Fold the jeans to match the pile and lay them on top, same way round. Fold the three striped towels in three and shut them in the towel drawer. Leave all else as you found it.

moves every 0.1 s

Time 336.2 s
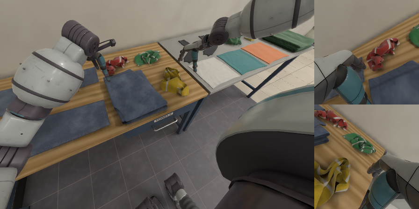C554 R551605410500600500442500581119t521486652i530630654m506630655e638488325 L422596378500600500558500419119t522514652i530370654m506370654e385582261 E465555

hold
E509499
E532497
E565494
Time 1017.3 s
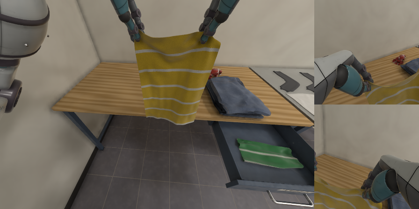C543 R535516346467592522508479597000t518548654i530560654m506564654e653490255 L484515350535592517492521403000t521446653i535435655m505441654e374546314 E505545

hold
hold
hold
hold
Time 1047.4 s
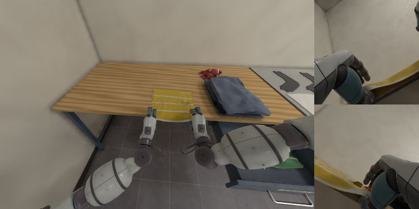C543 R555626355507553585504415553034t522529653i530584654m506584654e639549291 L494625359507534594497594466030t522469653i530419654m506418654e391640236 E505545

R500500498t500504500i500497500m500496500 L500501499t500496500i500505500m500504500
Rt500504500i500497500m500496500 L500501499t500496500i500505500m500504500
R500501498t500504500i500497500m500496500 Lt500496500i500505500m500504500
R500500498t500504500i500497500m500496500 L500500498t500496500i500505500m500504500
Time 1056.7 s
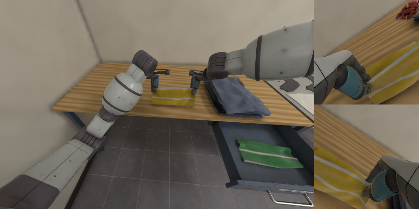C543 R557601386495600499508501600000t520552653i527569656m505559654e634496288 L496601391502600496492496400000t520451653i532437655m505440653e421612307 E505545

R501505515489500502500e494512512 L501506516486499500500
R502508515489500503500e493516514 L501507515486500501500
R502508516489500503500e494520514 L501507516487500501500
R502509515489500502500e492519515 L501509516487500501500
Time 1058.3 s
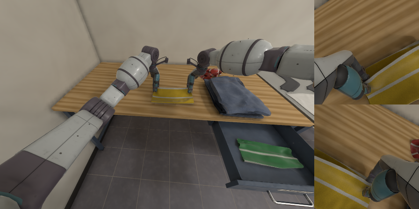C543 R559616408484589458507544590000t521552653i527570656m505559654e619525309 L498617413502585447493447415000t520450653i532437655m505440653e434586327 E505545

L499500500500500500500
hold
hold
hold
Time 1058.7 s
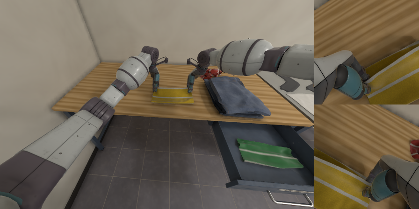C543 R559616408485590458507543590000t521552653i527570656m505559654e619525309 L497617413502585447493447415000t520450653i532437655m505440653e434586327 E505545

hold
hold
hold
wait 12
R500501500t504526488i502476490m502495496 L500501501t505474489i497520491m502505497
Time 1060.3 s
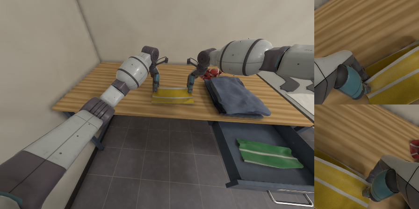C543 R559616408484590458507543590000t521552653i527570656m505559654e619525309 L497617413502585447493447415000t520450653i532437655m505440653e434586327 E505545

R500502500t502510495i503493497m501506499 L501501502501500500500t503489495i498503498m501495500
R500502501501500500500t501490499i503509500m500519501 L501501502t502509500i499488500m501487500
R500502501t500481500i502510498m500524502 L500502502501501500500t502518501i499482500m500481501
R501502500501500500500t499478501i501517499m501520501 L500502502t502521502i499481500m500480502
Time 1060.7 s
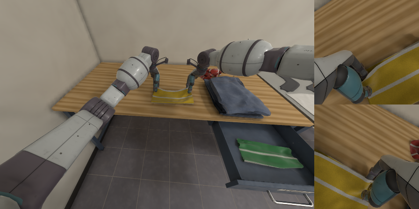C543 R559617408484590459507542590010t522545652i529575655m505575654e619525309 L498617414502585448493448415008t521456652i530427655m506428653e434586327 E505545

R500502500502501499500t499486501i500509499m501509500 L500502502501500501500t500512501i500488499m500488501
R500502500t500496501i500504500 L500501502i500497499m500496500
R500501500501500500500i500499500m500499500 L500501502501500500500t500499500
R501502500501500500500t500501500 L500502502t500499500m500501500
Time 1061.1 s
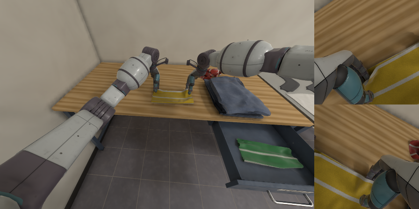C543 R559618408485591461508540591031t522532654i530584655m506584654e620525309 L498618415501586449493449414031t521468653i530417654m506416654e434586327 E505545

R501502501501500500500i500499500 L500502502501501500500
hold
L500500500
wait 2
R500501503503500500500 L500501504503500500500
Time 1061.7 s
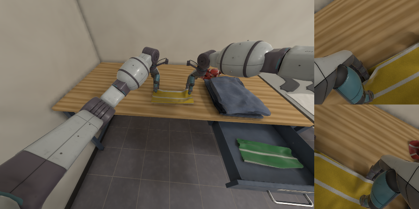C543 R559618409485591462508540591030t522533653i530583655m506583654e620525308 L498618415501586450492450414030t522467653i530417654m506417654e434586327 E505545

R501502507506500500500 L500501508506500500500
R502502511510500499500 L501501512509500500500
R502500514512500499500 L501500514512500500500
R500498515512499499500 L502499515513500501500
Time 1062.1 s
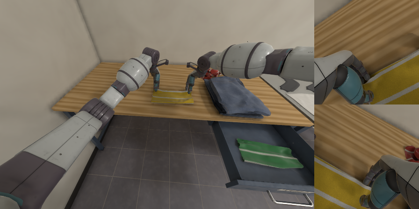C543 R560619413486595473508528596030t522533653i530583655m506583654e621525307 L498619420501592461493461408030t522467653i530417654m506417654e433587326 E505545

R498496515512499499500 L503496514513500501500
R498492512510500498500 L504491512513501501500
R499488508508500498500 L505487508512501501500
R498485503505500498500 L505485503509500501500
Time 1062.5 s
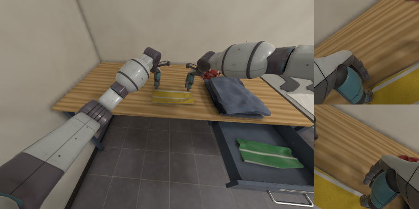C543 R559616419488598487508514599030t521533653i530583655m506583654e622522306 L499616426499598478492478403030t522467653i530417654m506417654e430588325 E505545

R497485500 L504485500505500500500
R495484497 L504483498504500500500
R495484496500500499500 L504482497503500500500
R495484495 L503485496503500500500
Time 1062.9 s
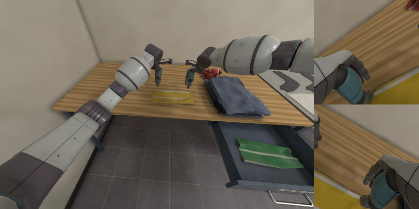C543 R558610419489599489508512599030t521533653i530583655m506583654e622518306 L501610426498599484492484402030t522467653i530417654m506417654e429588325 E505545

R495488495e501496499 L502489495
R498494497 L501495497e496498500
hold
L500499501
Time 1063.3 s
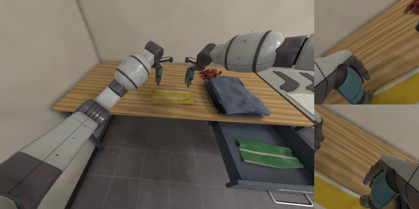C543 R557605417490599489508511599030t521533653i530583655m506583654e623516305 L502605425498599487492486401030t522467653i530417654m506417654e428587325 E505545

hold
Rt500498500i500502500m500502500 Lt500502500i500498500m500498500
R499501499500500499500t500495500i500505500m500505500 L500502498501500499500t500506500i500494500m500494500
R499504498t500492500i500509500m500509500 L501504497t500509500i500491500m500491500
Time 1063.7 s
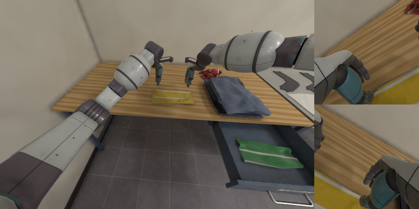C543 R556606417490599489508512599032t521532653i530584655m506584654e623516305 L502605425498599486492486401032t521468653i530416654m506416654e428588325 E505545

R498507497500499498500t500490500i500510500m500510500 L502508495501500500500t500511500i500489500m500489500
R498509497501499497500t500489500i500511500m500511500 L503509494502500500500t500511500i500489500m500489500
R498510496501500497500t500490500i500510500m500509500 L503510493t500510500i500491500m500491500
R499510496501500497500t500493500m500506500 L501510494502500499500t500506500
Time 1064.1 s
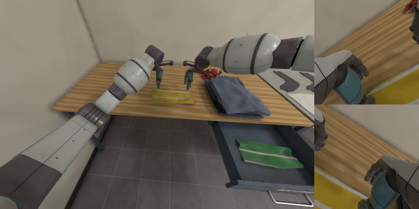C543 R556609416494599490508510599059t521519653i530598655m506598654e622517306 L503609422499599489492489401060t521482653i530401654m506401654e426591323 E505545

R498510498501500497500i500503500 L501510495
R498510498501500497500 L501511496502500500500
R499511498 L501511498
R500511499 L500511499
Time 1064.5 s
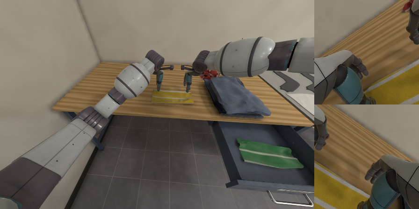C543 R555613415498600491508509599066t521515653i530601655m506601654e621517307 L503613421500600491492491401065t521485653i530399654m506399654e425595321 E505545

R500511499501500499500 L500511499501500500500
R500512499 L500512499
R499512499 L500512499
R499511500500500499500 L500511499
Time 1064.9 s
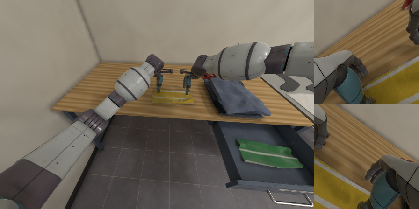C543 R555618414499600492508508599066t521515653i530601655m506601654e620519307 L503619420499600492492492401065t521485653i530399654m506399654e425597319 E505545

R500509500e500508501 L501509499
R500507499e501506500 L500507500501500499500
R500504499501500500500
hold
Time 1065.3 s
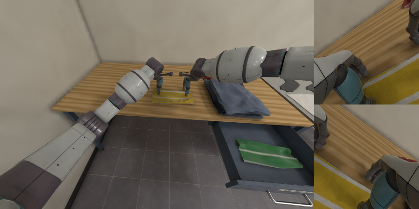C543 R555622415499600493508507599066t521515653i530601655m506601654e620522308 L503622420500600493492493401065t521485653i530399654m506399654e424599318 E505545

hold
hold
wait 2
R500501499 L500501500
R500504497 L500503499500501501500
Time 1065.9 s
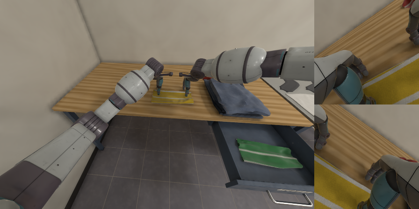C543 R555622414499600493508507599066t521515653i530601655m506601654e620522308 L503622420500600493492493401065t521485653i530399654m506399654e424599318 E505545

R501506496 L501505499
R501506495 L501506499500500501500
R500505496 L500505499
R500504498 L500505499
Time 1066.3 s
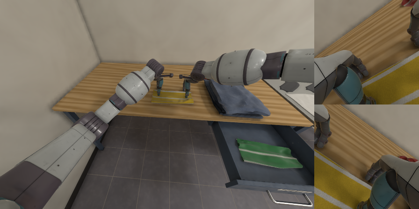C543 R555624413499600493508507599066t521515653i530601655m506601654e621523307 L504624420499600494492493401065t521485653i530399654m506399654e424600318 E505545

R500504500
L500504500i500500501
R500504500
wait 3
R500504500
hold
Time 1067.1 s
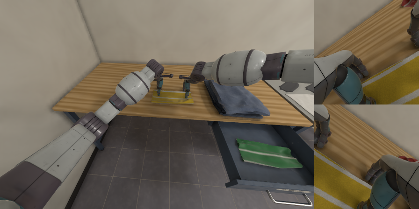C543 R555625413499600494508506599066t521515653i530601655m506601654e621523308 L504624420499600494492494400066t521485653i530399655m506399654e424600318 E505545

hold
L500504500
hold
Ri501500500 Li501500500
hold
Li501500499
hold
R500504500
Li500501500
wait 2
R500505500499499500500 L500504500i500501501m500499501
R500505499501499501500 L500505500500500498500
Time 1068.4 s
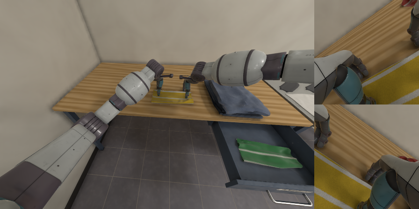C543 R555625413499600495508505600066t521515653i530601654m506601654e621523307 L503624420499600494492494400066t521485653i530398654m506399655e424600318 E505545

R500506499502500501500 L500505500501500497500
R500506499502500501500 L500506500502500497500i500501500
R500505500501499501500
Ri500500501 L500505500
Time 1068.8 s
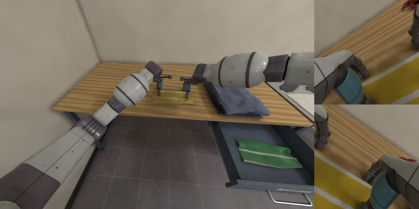C543 R555625413498600498507502600066t521515653i530601655m506601654e623524306 L503624420503600498492498400065t521485653i530400655m506400654e422602316 E505545

Ri499500500m500501501 Li500499500m500498501
hold
R500505500 Lm500497501
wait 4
Rm500502501 Lm500497501
hold
Rt501500500
hold
R500506500500500500500t500503500i500497500m500497500 L500504500500500500500t500496500i500503500m500503500
R500506498501500500500t500505500i500495500m500495500 L500505499t500495500i500505500m500505500
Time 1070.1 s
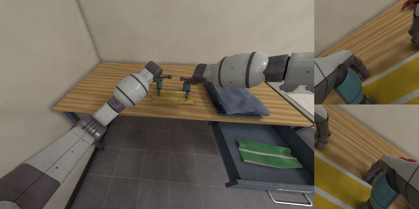C543 R555625413498600499507502600066t521515653i530601655m506601654e623524306 L503624420503600498492498400066t521485653i530399655m506399654e422602316 E505545

R500505497 L500505498500500500500
R500505497t501505500i500495500m500495500 L500504497t500495500i500505500m500505500
R500505498501501499500t501504500i500495500m500495500 L500504498t500496500i500505500m500505500
R500505498t501504500i500495500m500495500 L500504498t500496500i500505500m500505500
